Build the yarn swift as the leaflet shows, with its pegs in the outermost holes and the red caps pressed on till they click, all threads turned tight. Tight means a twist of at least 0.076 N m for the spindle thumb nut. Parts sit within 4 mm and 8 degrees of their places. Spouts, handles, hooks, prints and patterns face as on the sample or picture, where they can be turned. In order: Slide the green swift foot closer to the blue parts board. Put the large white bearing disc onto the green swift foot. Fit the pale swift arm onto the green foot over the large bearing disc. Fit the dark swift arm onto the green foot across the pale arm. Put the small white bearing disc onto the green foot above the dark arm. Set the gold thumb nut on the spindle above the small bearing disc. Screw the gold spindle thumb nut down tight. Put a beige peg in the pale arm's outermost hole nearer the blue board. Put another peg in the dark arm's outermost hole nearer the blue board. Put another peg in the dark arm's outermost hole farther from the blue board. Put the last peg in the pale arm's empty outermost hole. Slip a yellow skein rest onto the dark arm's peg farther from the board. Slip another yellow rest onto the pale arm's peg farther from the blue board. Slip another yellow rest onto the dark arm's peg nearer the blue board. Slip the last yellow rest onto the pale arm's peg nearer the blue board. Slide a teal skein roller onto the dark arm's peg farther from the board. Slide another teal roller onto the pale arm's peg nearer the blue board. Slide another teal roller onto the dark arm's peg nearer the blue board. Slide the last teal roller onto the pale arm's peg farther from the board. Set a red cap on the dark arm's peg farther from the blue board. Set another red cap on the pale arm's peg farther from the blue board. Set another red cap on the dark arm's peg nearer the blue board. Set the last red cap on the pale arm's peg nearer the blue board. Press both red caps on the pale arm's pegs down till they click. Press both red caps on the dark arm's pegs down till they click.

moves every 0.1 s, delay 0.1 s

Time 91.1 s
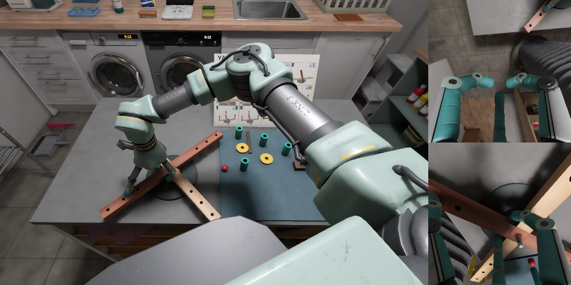C550 R454642334502600499574499568099t500394633i530514647m470515648e519557341 L390584279500600500590500543022t500519633i517490633m484490633e359530216 E476550

R502499500i492500500m506499500
Ri492499500m502500500
Rm499500500
Ri501500501m498500500
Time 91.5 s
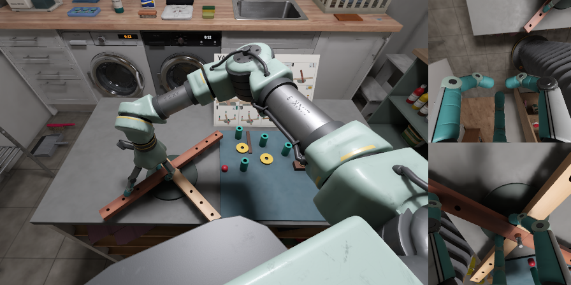C550 R454642334502600499574499568092t500394633i523513648m474514648e519557341 L390584279500600500590500543022t500519633i517490633m484490633e359530216 E476550

Ri506501501m496501501
Ri512501500m498500500
Ri514502499
R502497499i513503499m500501500
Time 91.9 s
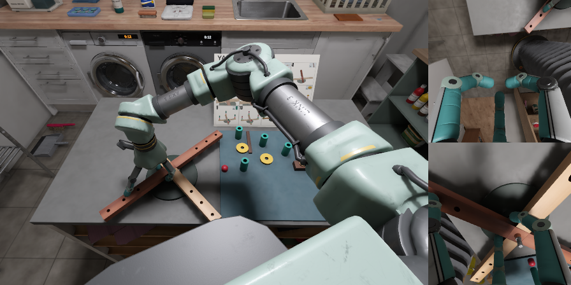C550 R454642334502600499574499567097t500394633i530513648m472514648e519557341 L390584279500600500590500543022t500519633i517490633m484490633e359530216 E476550

R502493499501500501500i504503499
R502486499501500502500i495503500
R502482500i488502500
R501481499501500502500
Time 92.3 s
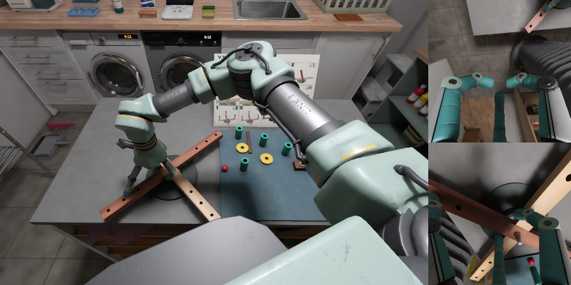C550 R455640334501600500574500567099t500394633i531517647m472514648e520555342 L390584278500600500590500543022t500519633i517490633m484490633e359530215 E476550

R501485499m500501499
Rt500500501
hold
Rt500501501
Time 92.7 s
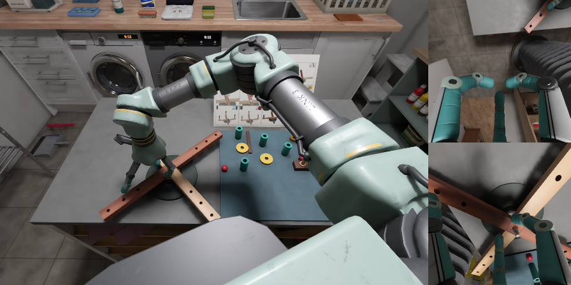C550 R454636334500600500574500567096t500394633i526517647m472515647e520553342 L390584278500600500590500543022t500519633i517490633m484490633e359530215 E476550

Rt500502501m500501500
hold
hold
Rt500502502i507504503m494504502
Rt500509506i521511504m480512504
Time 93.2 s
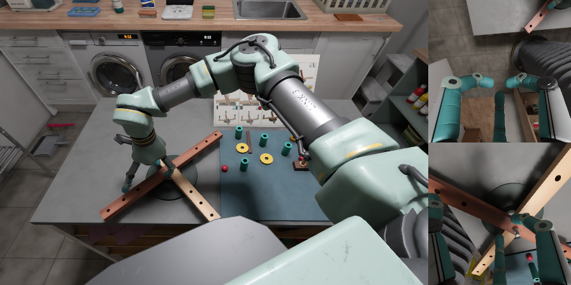C550 R454636334500600500574500567095t500396634i526517647m472516647e520553342 L390584278500600500590500543022t500519633i517490633m484490633e359530215 E476550

Rt500516510i536519502m466520502
Rt500517509i537520497m465520497
Ri526514495m476514495
hold
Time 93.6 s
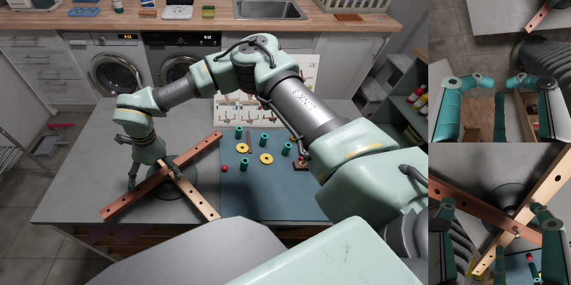C550 R454636334500600500574500567142t500414645i566539649m434538648e520553342 L390584278500600500590500543022t500519633i517490633m484490633e359530215 E476550

Rt500503501
hold
R502498499t500507501i497498500m504498500
R504493500t500514500i490494499m511494500
R508487501500501500500i491494500m510494500
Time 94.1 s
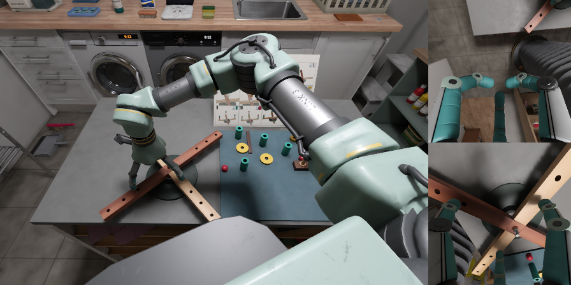C550 R454636334500600500574500567141t500421647i568540647m433539647e520553342 L390584278500600500590500543022t500519633i517490633m484490633e359530215 E476550

R523483505500505500500t500509499i491495499m509494499e522493506
R539482510500509500500t500506500i490495500m510494500
R557485514500513500500t500505500i490495500m510494500
R569488518500516500500t500505500i490494500m511494500
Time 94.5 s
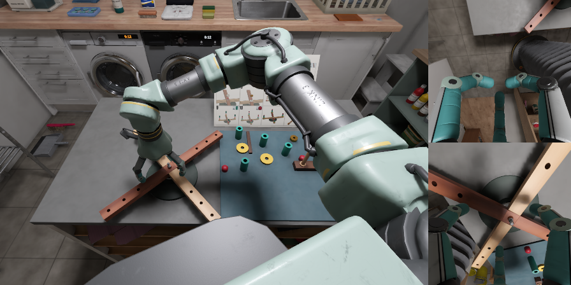C550 R463631336500600500578500562109t500435647i553531647m448530647e530550344 L390584279500600500590500543022t500519633i517490633m484490633e359530216 E476550

R575491519500518500500t500506500i490494500m510494500
R578493519500518500500t500508500i490494500m510494500
R578493519500518500500t500509500i490494499m511494496
R578494519499518500500t500509500i490494495m510494493
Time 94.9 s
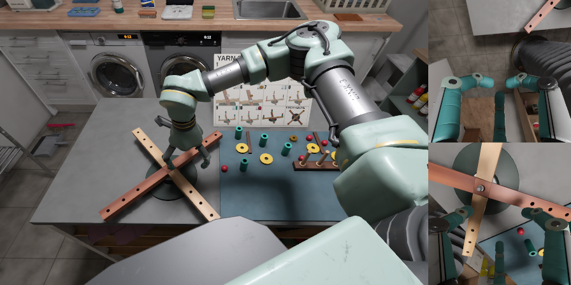C550 R482629342500600501587500549087t500443647i543525647m459524646e546548346 L390584278500600500591500543022t500519633i517490633m484490633e358530215 E476550

R578494519500518500500t500509500i490494491m511494488
R578494519500518500500t500508500i489493488m510494490
R578494519500518500500t500512494i490494491m504498494
R578494519500519500500t500512490i497498494m503498497
